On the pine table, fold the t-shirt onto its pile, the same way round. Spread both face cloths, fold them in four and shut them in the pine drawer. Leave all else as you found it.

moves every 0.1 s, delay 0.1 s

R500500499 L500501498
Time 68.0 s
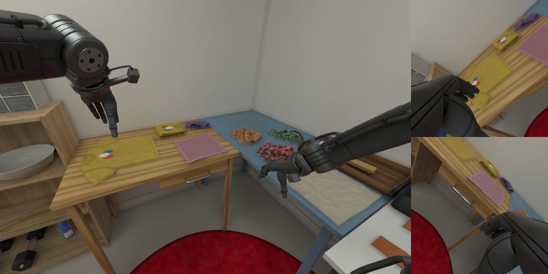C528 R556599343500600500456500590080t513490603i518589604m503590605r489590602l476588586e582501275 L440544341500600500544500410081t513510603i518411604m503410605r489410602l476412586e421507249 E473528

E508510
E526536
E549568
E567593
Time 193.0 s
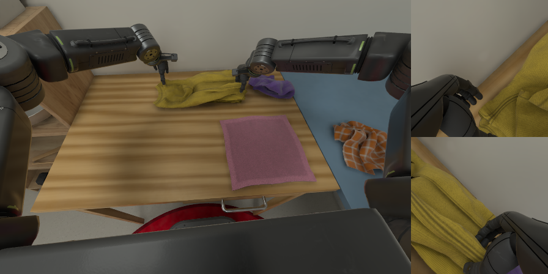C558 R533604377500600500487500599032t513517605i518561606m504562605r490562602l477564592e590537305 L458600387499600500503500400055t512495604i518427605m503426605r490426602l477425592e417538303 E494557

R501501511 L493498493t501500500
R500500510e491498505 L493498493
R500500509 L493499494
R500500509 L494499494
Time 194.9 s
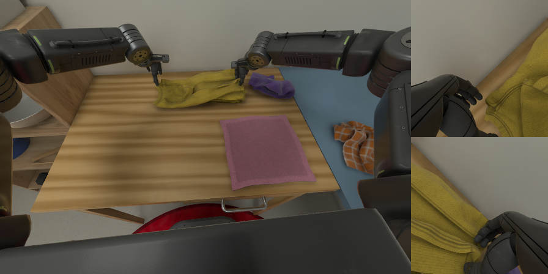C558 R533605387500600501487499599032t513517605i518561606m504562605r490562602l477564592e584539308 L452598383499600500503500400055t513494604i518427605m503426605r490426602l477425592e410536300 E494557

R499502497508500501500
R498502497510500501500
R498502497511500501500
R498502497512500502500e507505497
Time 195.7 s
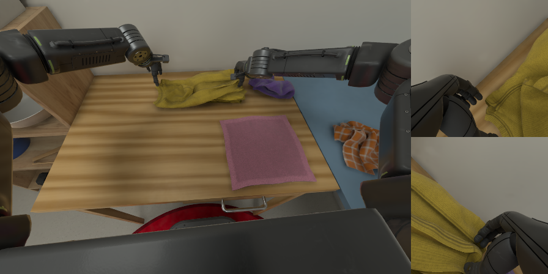C557 R535605389498598520486480597032t513517605i518561606m504562605r490562602l477564592e592541309 L455598384499600500504500400055t513494604i518427605m503426605r490426602l477425592e413536301 E494557

R500501492502500500500
R500501491
R500501491
R500501491t500500501
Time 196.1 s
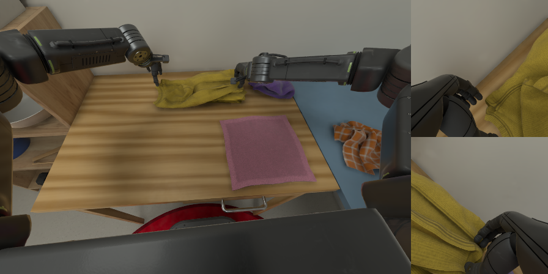C557 R535605387497597525487475596032t513517604i518561606m504562605r490562602l477564592e594542308 L455598384499600500504500400055t513494604i518427605m503426605r490426602l477425592e413536301 E494557

R500501491
R501501492
R500501491
R500501491t500499500
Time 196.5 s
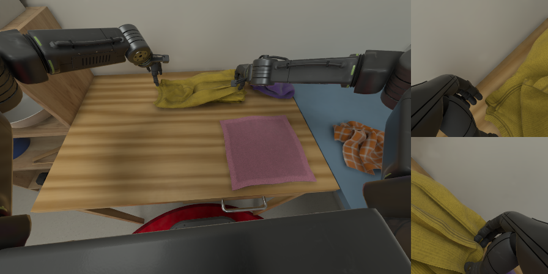C557 R535605384497597525487475596031t513518605i518561606m504562605r490562602l477564592e595543307 L455598384499600500504500400055t513494604i518427605m503426605r490426602l477425592e413536301 E494557

R500501491
R500501491
R501501492
R500501492
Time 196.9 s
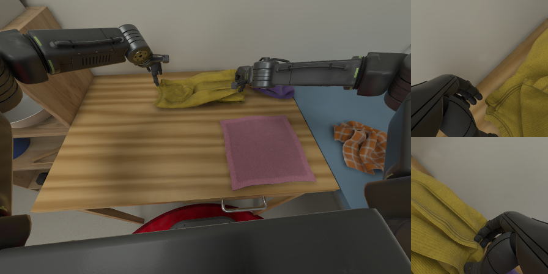C557 R535605382497597525487475596032t513517605i518561606m504562605r490562602l477564592e597543306 L455598384499600500504500400055t513494604i518427605m503426605r490426602l477425592e413536301 E494557

R500500493e501497499
R500500494e501497499
Re501496499
hold
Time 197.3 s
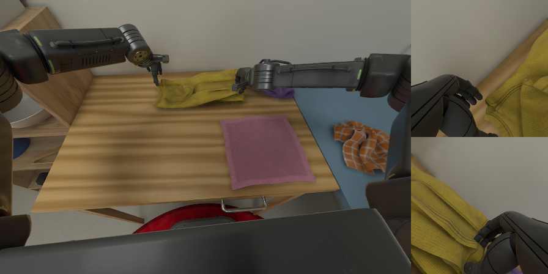C557 R535605380497597525487475596032t513517605i518561606m504562605r490562602l477564592e598542305 L455598384499600500504500400055t513494604i518427605m503426605r490426602l477425592e413536301 E494557

hold
hold
hold
R500498499t500495500i500505500m500505501r500505500l500505500 L496498496
R500495500499500500500t500494500i500507500m500506501r500507500l500506500 L493496493
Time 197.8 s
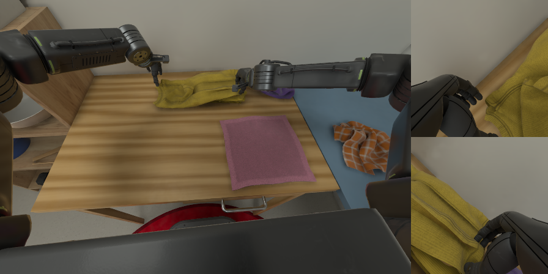C557 R535605379497597525487475596032t513517605i518561606m504562605r490562602l477564592e598542305 L455598384499600500504500400055t513494604i518427605m503426605r490426602l477425592e413536301 E494557

R499491500498499500500t500494500m500506500r500506500 L488492489500500499500
R498487501498498500500 L485490486e484490488
R497484501497497500500 L481487482e480487484
R497482501497496500500 L478485479
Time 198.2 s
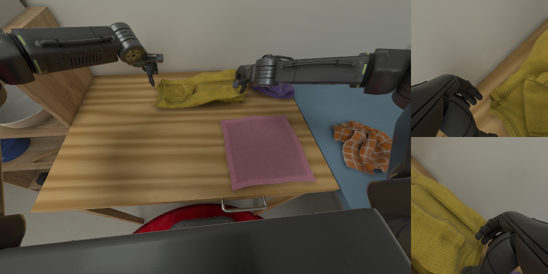C557 R535602379497597523485477596045t512511605i518568606m504568605r490568602l477570592e598541305 L451595381500600500504500400055t513494604i518427605m503426605r490426602l477425592e409534298 E494557

R496483501497495499500 L477487477
R494486501497494499500 L477489477
R491488501498493498500 L478491478
R488490501498491498500e490486504 L478492478
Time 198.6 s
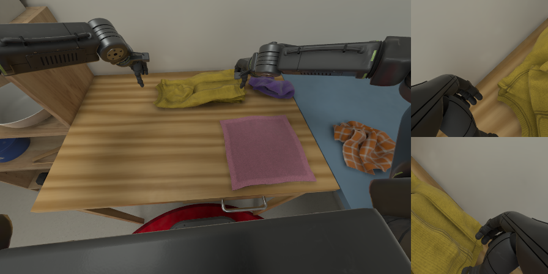C558 R531597378496598519481481596045t512511605i518568606m504568605r490569602l477570592e594537302 L441591373500600500503500400055t513494604i518427605m503426605r490426602l477425592e398531291 E494557

R485491500498490497500 L478493478
R481491499498488496500 L479494477
R478491499498487496500 L479494478500501500500
R476492498499486496500 L480494478
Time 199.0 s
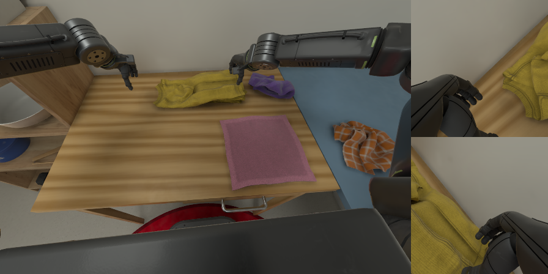C558 R526594378498599516469484594045t512511605i518568606m504568605r490569602l477570592e591533303 L434589366500600500503500400055t513494604i518427605m503426605r490426602l477425592e390530284 E494557

R474493498499485496500 L480495478
R472493498499484495500 L481495478500501500500
R471494498499484495500 L482496479e485499478
R470495498499483495500 L482496480500502500500e486499478
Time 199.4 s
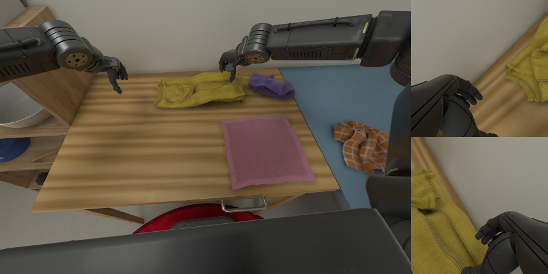C558 R517592378501599515452487587045t512511605i518568606m504568605r490569602l477570592e586531306 L427587359500600501502501400055t513494604i518427605m503426605r490426602l477425592e384531276 E494557

R469496498499483495500 L483497480
R469496498500483496500 L485497480
R469497497500483496500e477498509 L486497480499501500500
R470498498500484496500 L487497481499502500500
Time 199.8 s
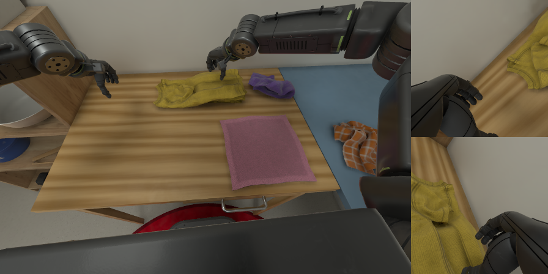C558 R509590378503599514438491578045t512511605i518568606m504568605r490569602l477570592e579529309 L422586354500600501500501400055t513494604i518427605m503426605r490426602l477425592e379531269 E494557

R471498498500485496500 L488497481
R472499498501485496500 L489498482500502500500
R473501498501485496500 L490498482
R473503498502485497500 L491498482500502500500
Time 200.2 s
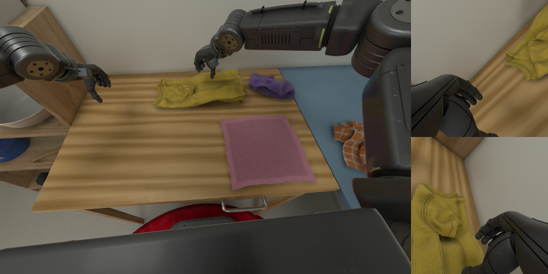C557 R500589380506599515423495563045t512511605i518568606m504568605r490569602l477570592e575529315 L420584348500600500499500400055t513494604i518427605m503426605r490426602l477425592e379532263 E494557

R472504499503485497500 L492497483500502500500
R471505499503484497500 L493497483500503500500
R471506499504484497500 L494498483500503500500
R471508499504484497500 L494498483500503500500
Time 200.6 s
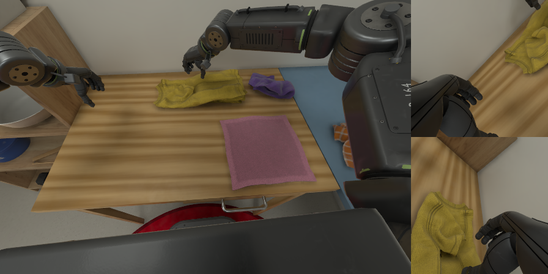C557 R491590380507598518413497548045t512511605i518568606m504568605r490569602l477570592e568533317 L417583343501600501497501400055t513494604i518427605m503426605r490426602l477425592e376535256 E494557

R470509499505484498500e475512505 L494498484500503500500
R470510499505484498500 L494498484500503500500
R471511499505484498500 L495498484500503500500
R472512499505485498500 L495498485499503500500
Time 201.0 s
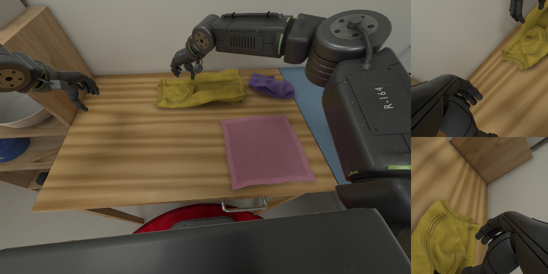C558 R481596382506597524405498532045t512511605i518568606m504568605r490569602l477570592e560540321 L415585340501600501493501400055t513494604i518427605m503426605r490426602l477425592e373540252 E494557

R473514499505486498500 L496499485
R474515499504487498500 L496499486499502500500
R476516499504488499500 L496500486500502500500
R477517499503489499500 L496500487
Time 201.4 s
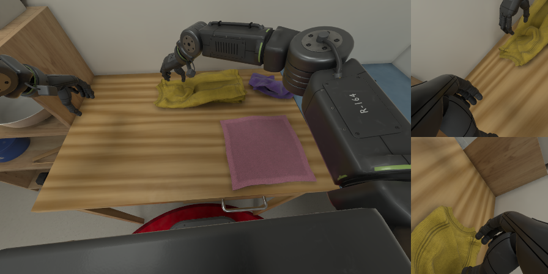C558 R471600382504595530401500516045t512511605i518568606m504568605r490569602l477570592e551546322 L413585335501600500490500400055t513494604i518427605m503426605r490426602l477425592e372543247 E494557

R479519500503491500500 L496500487
R481521501502493500500 L497500488
R485524501501494500500 L497500490
R489525501 L498500492
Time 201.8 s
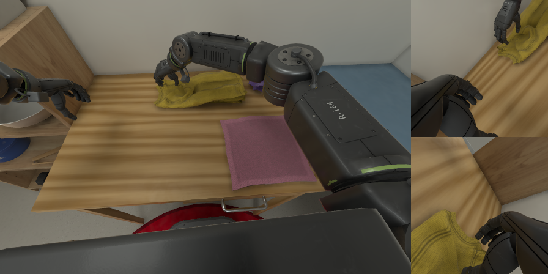C558 R464606383502595532400500505045t512511605i518568606m504568605r490569602l477570592e543553321 L412585331501600500489500401055t513494604i518427605m503426605r490426602l477425592e371545243 E494557

R492523500500497500500 L499500493
R495518500 L500500495
R497511499
hold
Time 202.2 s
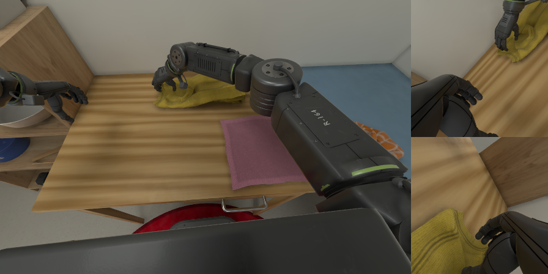C558 R461613383501595532400500502045t512511605i518568606m504568605r490569602l477570592e537559320 L411585329501600500489500401055t513494604i518427605m503426605r490426602l477425592e371547240 E494557

hold
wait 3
R502500499
R502499499 L502501499
hold
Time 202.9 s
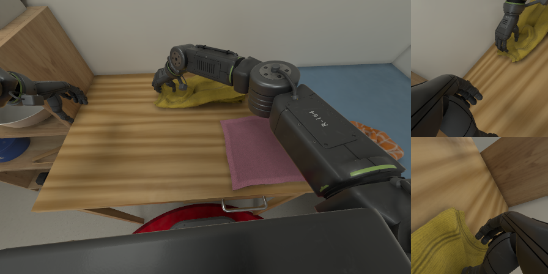C558 R461614383501595532400500502045t512511605i518568606m504568605r490569602l477570592e536560320 L411585329501600500489500401055t513494604i518427605m503426605r490426602l477425592e371547240 E494557

hold
hold
R502502499
R502504499500499500500
R503506499
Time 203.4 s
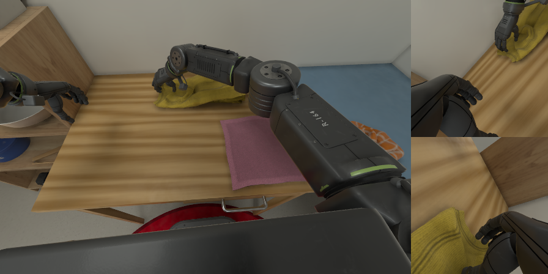C558 R461614383501595532400500502045t512511605i518568606m504568605r490569602l477570592e537560320 L411585329501600500489500401055t513494604i518427605m503426605r490426602l477425592e371547240 E494557

R503508498
R503508498
R503507498
hold
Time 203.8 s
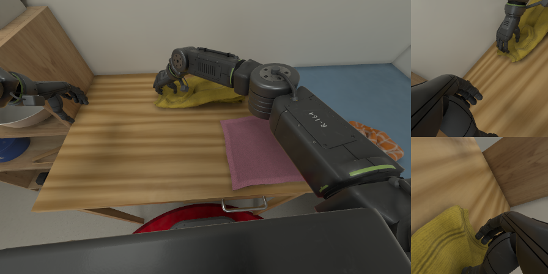C558 R462616383500595532400500501045t512511605i518568606m504568605r490569602l477570592e537561319 L411585329501600500489500401055t513494604i518427605m503426605r490426602l477425592e371547240 E494557

R502502499
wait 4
R501501499
R501502499
hold
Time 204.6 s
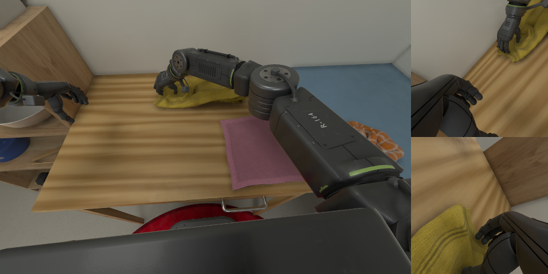C558 R462617383500595532400500501045t512511605i518568606m504568605r490569602l477570592e537562319 L411585329501600500489500401055t513494604i518427605m503426605r490426602l477425592e371547240 E494557

R501502500
hold
hold
R501501499
